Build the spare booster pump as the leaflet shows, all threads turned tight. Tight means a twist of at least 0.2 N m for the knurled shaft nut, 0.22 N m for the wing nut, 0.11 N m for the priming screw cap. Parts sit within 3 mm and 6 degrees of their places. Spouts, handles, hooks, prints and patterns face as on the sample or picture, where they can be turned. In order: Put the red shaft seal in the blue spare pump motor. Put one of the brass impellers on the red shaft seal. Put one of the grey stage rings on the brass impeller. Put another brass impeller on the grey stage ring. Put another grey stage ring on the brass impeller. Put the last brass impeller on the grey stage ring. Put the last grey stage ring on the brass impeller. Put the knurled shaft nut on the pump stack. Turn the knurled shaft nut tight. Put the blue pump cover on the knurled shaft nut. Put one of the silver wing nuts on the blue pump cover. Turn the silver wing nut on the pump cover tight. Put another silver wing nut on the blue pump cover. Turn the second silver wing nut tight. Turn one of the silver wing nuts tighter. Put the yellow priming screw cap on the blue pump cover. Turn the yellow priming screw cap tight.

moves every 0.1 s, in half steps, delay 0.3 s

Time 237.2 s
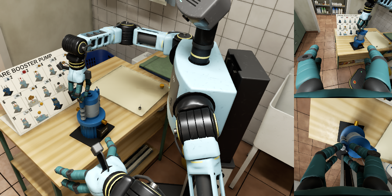C538 R440654447500600500498500600014t519492631i519523631m481508631r481477631e483612509 L471621340444543571576492565112t519566631i519434631m481434631r481566631e551655312

R503522503500454500500
R503522503500548500500
R503516503500614500500m500501501
R501510503500638500500t499500499
R501502503499644502500t498501499m500499501
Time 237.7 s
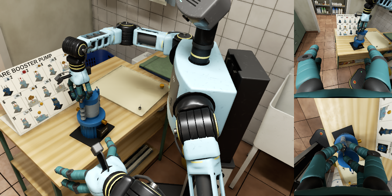C538 R440657446500600501437499577015t519492631i519523631m481508631r481477631e483613509 L471621340444543571576492565112t519566631i519434631m481434631r481566631e551655312

R501500503499646502500t498502498m500497500
R503500503499646502500t499503498m500496499
R503500503500646500500t501504498m500495498
R504498501500646500500t502504499m500495497
R504498501500646500500
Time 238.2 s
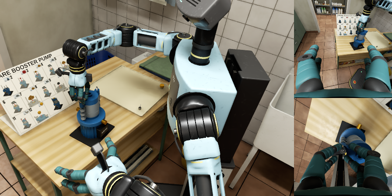C538 R440659446500600500535500594015t517491631i519523631m481509632r481477631e483614509 L471621340444543571576492565112t519566631i519434631m481434631r481566631e551655312

R504498501499646502500
R501500503499646502500
R501498503499646502500
R501498503500646500500e499498497
R504498501500646500500t499497502m500504502
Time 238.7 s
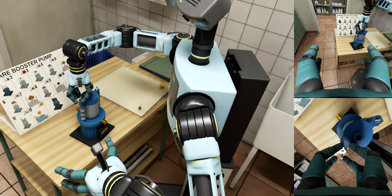C538 R440659446500600500600500509013t519493630i519523631m481505630r481477631e483616509 L471621340444543571576492565112t519566631i519434631m481434631r481566631e551655312

R503500503500638500500t499496502m500506502
R503500503500596500500t498495503m500508503
Rt499497501
R502500501t500501499m500501500
Rt501505497m500496499
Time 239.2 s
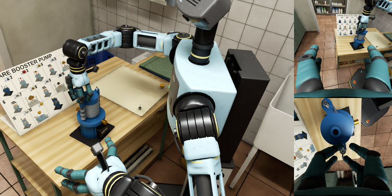C538 R440659447500600501555501416016t518490632i519523631m481510632r481477631e483616509 L471621340444543571576492565112t519566631i519434631m481434631r481566631e551655312

Rt502509495m500495498
R504498501499492502500t502511495m500493498
R504494501499452502500t502510495m500493497
R504492501500404500500t500507497m500497499
R502488501501370498500t499502501m500501500
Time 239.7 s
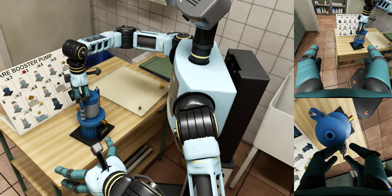C538 R440659447500600501544501410014t519492630i519523631m481510632r481477631e483616509 L471621340444543571576492565112t519566631i519434631m481434631r481566631e551655312

R502484501501358498500t497494505
R502480501500356500500t499493504
R502478501500356500500
R501484503500354500500
R503490503500354500500
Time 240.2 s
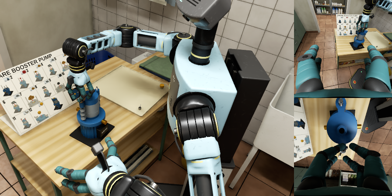C538 R440657446500600501595500469011t518496631i519523631m481507631r481477631e483614509 L471621340444543571576492565112t519566631i519434631m481434631r481566631e551655312

R503496503500354500500
R503498503500354500500
R501500503500354500500
R502500501500354500500
R502500501500356500500
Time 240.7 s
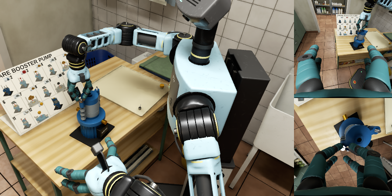C538 R440654447500600501569500572014t519493632i519523631m481508631r481477631e483612509 L471621340444543571576492565112t519566631i519434631m481434631r481566631e551655312

R504500501500356500500
R503508503500354500500
R503518503500370500500
R501522503500448500500
R501522503500538500500
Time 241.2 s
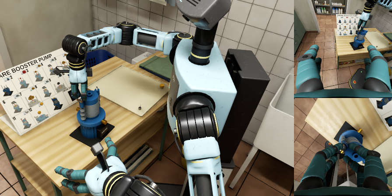C538 R440655446499600500466499594014t519493632i519523631m481508631r481477631e483612509 L471621340444543571576492565112t519566631i519434631m481434631r481566631e551655312

R501514503500600500500
R502508501500624500500
R502502501500628500500
R503500503499630502500t500500499
R503500503499630502500t500500498m500498500
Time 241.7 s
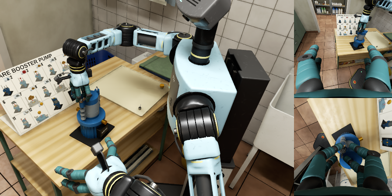C538 R440659446500600501473499596014t519492632i519523631m481508631r481477631e483614509 L471621340444543571576492565112t519566631i519434631m481434631r481566631e551655312

R503500503499630502500
R501500503500630500500t500502498m500497500
R501498503500630500500t500504499m500497500
R502498501500630500500t500505499m500497499
R504498501499630502500
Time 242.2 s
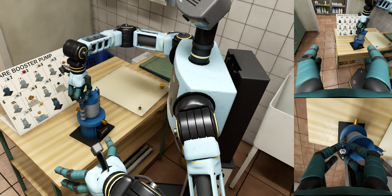C538 R440659447500600500566500575016t519490630i519523631m481508631r481477631e483615509 L471621340444543571576492565112t519566631i519434631m481434631r481566631e551655312

R503498503499630502500
R503496503499622502500
R503496503500586500500
R504498501
hold
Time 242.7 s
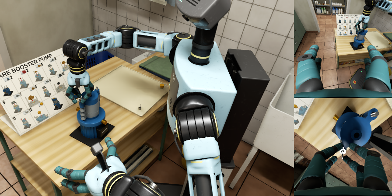C538 R440659447499600500600501495013t519493630i519523631m481507631r481477631e483616509 L471621340444543571576492565112t519566631i519434631m481434631r481566631e551655312

hold
hold
R504476501
R504454501t500498501m500502500
R502444501t500497502m500504500e495462496
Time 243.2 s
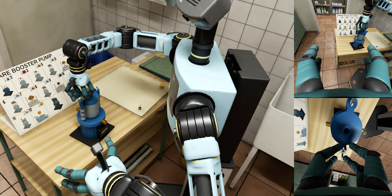C538 R440659447500600501595500468013t519493630i519523631m481506631r481477631e483617509 L471621340444543571576492565112t519566631i519434631m481434631r481566631e551655312

R501452503t500497501m500503500e496454499
R501470503t500499500m500501500
Rm500499500
Rt500501500
hold
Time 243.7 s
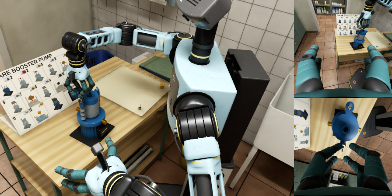C538 R440650446500600501595501468015t519491631i519523631m481509631r481477631e482610509 L471621340444543571576492565112t519566631i519434631m481434631r481566631e551655312

hold
B496498500
B484494500
B471489500
B463486500
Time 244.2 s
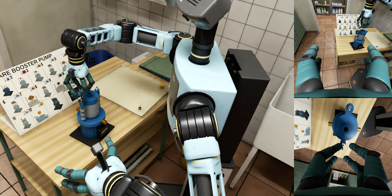C538 R440649447500600501595500468014t519492631i519523631m481508631r481477631e483609509 L471621340444543571576492565112t519566631i519434631m481434631r481566631e552655312

B465487500
B476491500
hold
hold
hold
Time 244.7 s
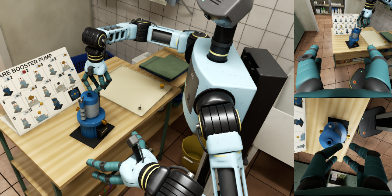C538 R460648453499600500595501468014t519492631i519523631m481508631r481477631e499609514 L491620347443542571576493565112t519566631i519434631m481434631r481566631e568655318

hold
hold
hold
hold
hold
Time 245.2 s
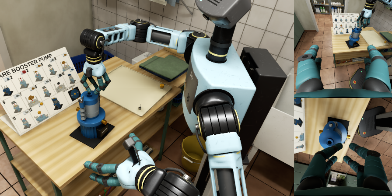C538 R457649452500600501595500468014t519492631i519523631m481508631r481477631e499609514 L488621345444543571576492565112t519566631i519434631m481434631r481566631e568655318

hold
hold
hold
R528496529500498500500t500493500i500494500m500508500r500507500
R550498556500494500500t500492500
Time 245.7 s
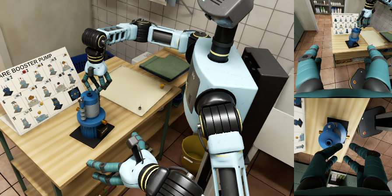C538 R457649452500600501595500468014t519492631i519523631m481508631r481477631e499609514 L488621345444543571576492565112t519566631i519434631m481434631r481566631e568655318

R570506580500492500500i500495500
R580516592500490500500
R584532593500490500500
R585546591501490498500
R580562587501490498500
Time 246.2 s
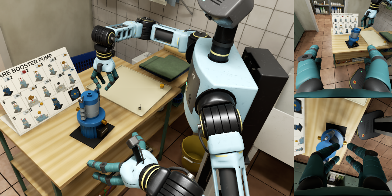C538 R467650464499600500596501472016t519484631i519517631m481516631r481484631e507611527 L488621346444543571576492565112t519566631i519434631m481434631r481566631e568655318

R575572583501492498500
R570582578501492498500
R568588573501492498500
R565592569501492498500
R562594566501494498500
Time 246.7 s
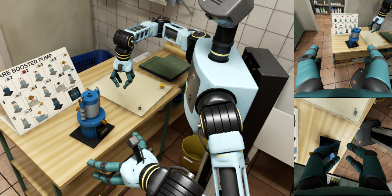C538 R486666484499600500598501479016t519484631i519516631m481516631r481484631e528615545 L488621346444543571576492565112t519566631i519434631m481434631r481566631e568655318

R560594565501494498500
R558596563500494500500
R553596559500494500500
R546594550502494501500
R532578535
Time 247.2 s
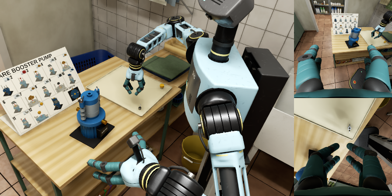C538 R497685497500600500599500484016t519484631i519516631m481516631r481484631e548615552 L488621346444543571576492565112t519566631i519434631m481434631r481566631e568655318

R519558519
R509534510
hold
hold
hold
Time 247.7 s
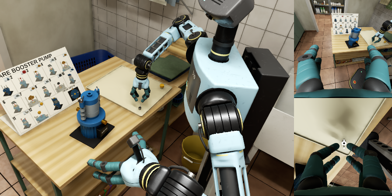C538 R504701505500600501599500486016t519484631i519516631m481516631r481484631e554616553 L488621346444543571576492565112t519566631i519434631m481434631r481566631e568655318

hold
hold
R501498498
R499498497
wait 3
R503516499
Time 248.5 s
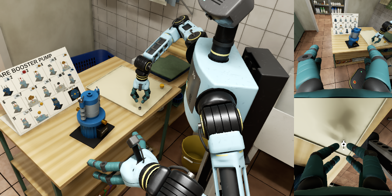C538 R504702505500600501599500486016t519484631i519516631m481516631r481484631e554616553 L488621346444543571576492565112t519566631i519434631m481434631r481566631e568655318

R503532497
R505546498
R505548498
R504540499
R503530499
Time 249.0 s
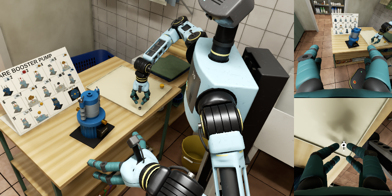C538 R504706504500600501599500486016t519484631i519516631m481516631r481484631e552618553 L488621346444543571576492565112t519566631i519434631m481434631r481566631e568655318

R503524499
R503520499
R502512501
hold
hold
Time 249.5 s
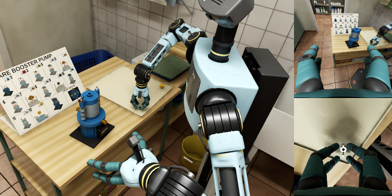C538 R504714504500600501599500486016t519484631i519516631m481516631r481484631e550621552 L488621346444543571576492565112t519566631i519434631m481434631r481566631e568655318

hold
R504500501
R503500503
hold
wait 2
R502500501t500506500i500495500m500495500r500504500
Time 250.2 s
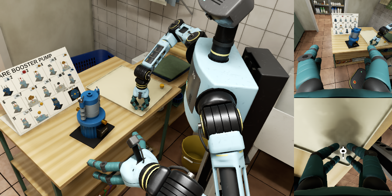C538 R504715504500600501599501486016t519484631i519516631m481516631r481484631e550621552 L488621346444543571576492565112t519566631i519434631m481434631r481566631e568655318

hold
Rt500506500i500495500m500495500r500504500
R502500501t500506500i500495500m500495500r500504500
Rt500506500i500495500m500495500r500504500
Ri500495500m500495500r500504500
Rt500500499i500500499m500495500r500504500
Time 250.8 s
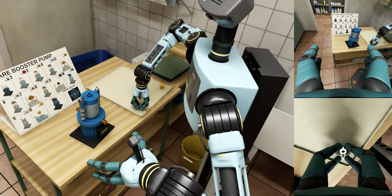C538 R504715504500600501599501486003t519491631i519511631m481510631r481489631e550621552 L488621346444543571576492565112t519566631i519434631m481434631r481566631e568655318

Rt500507497i500491496m500492497r500507497
Rt500518490i500475485m500477486r500522487
R502496501t500526484i500463474m500466474r500535475
R503476499t500527482i500460469m500463470r500537471
R501450498500498500500
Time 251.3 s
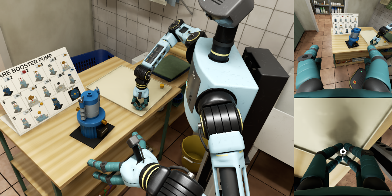C538 R504715504500600501599500486000t519495631i519509631m481506631r481492630e550621552 L488621346444543571576492565112t519566631i519434631m481434631r481566631e568655318

R492420493500484500500
R479398486500464500500i500462470
R467388478500442500500
R457386472500426500500
R450386468501416498500e458490494
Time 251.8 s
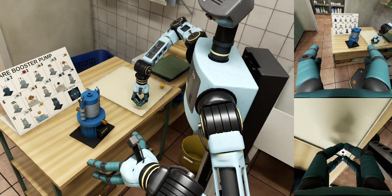C538 R503703503499600501600501495000t519496630i519508631m481505630r481493630e552617553 L488621346444543571576492565112t519566631i519434631m481434631r481566631e568655318

R445388464501408498500e448490492
R441392462501402498500
R439396462501398498500
R437404461501394498500
R438410459498394499500
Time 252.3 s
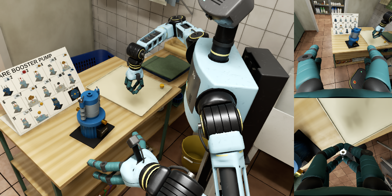C538 R492678496499600501583500555000t519496630i519508631m481505630r481493630e544615551 L488621346444543571576492565112t519566631i519434631m481434631r481566631e568655318

R438420459498394499500
R438430459500394500500
R438442459500394500500e428482458
R437452461500394500500
R437462461500394500500
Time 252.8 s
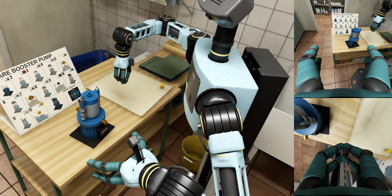C538 R477659488500600501518499598000t519496630i519508631m481505630r481493630e527613545 L488621346444543571575492565112t519566631i519434631m481434631r481566631e568655318

R437472461499394502500
R441482462499398502500
R444490466499404502500
R455498471499420502500t499525483m500464470
R466500477499438502500
